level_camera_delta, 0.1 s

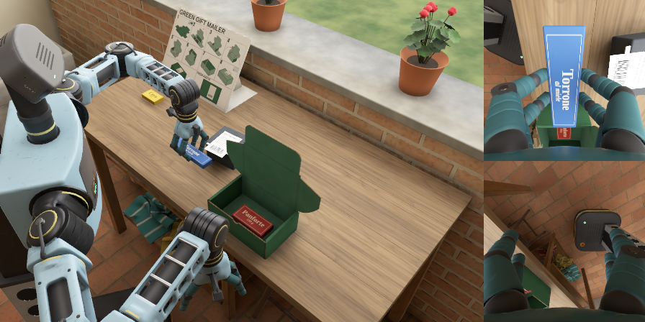R -71 863 491, -1 100 -1, -96 -1 -28, 112, tips 19 -66 131, 19 66 131, -19 66 131, -19 -66 131. L -165 909 1004, -1 100 0, 69 0 72, 33, tips 19 24 130, 19 -25 131, -19 -25 130, -19 25 131. Base. Camera 1045, 0 69 72, 100 0 0

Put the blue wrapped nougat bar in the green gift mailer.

R500500500500500500500t500500500i500500500m500500500r500500500 L544500437499500499485t500478492i500534485m500533485r500467485 B500500500
